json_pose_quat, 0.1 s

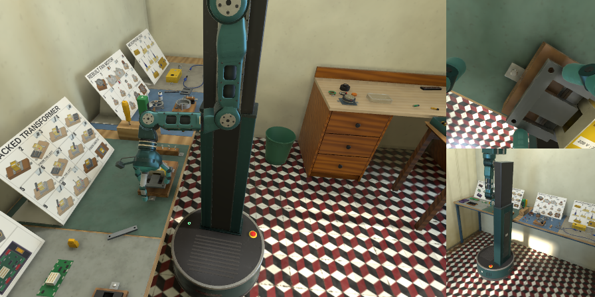R 213 -234 867, 5 -1 -100, -99 -9 -5, 105, tips 0 -69 152, 49 28 153, -49 28 152. Base. Camera 843 117 1573, -78 -11 -61, -17 98 4
{"arm": {"position": [0.213, -0.234, 0.867], "rotation": [0.013, -0.739, 0.673, -0.021], "gripper": 0.105, "thumb": [0.000, -0.069, 0.152], "index": [0.049, 0.028, 0.153], "middle": [-0.049, 0.028, 0.152]}, "base": [0.000, 0.000, 0.000]}

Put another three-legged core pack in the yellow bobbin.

{"arm": {"position": [0.209, -0.235, 0.867], "rotation": [0.012, -0.739, 0.673, -0.019], "gripper": 0.090, "index": [0.032, 0.018, 0.151], "middle": [-0.032, 0.018, 0.150]}}
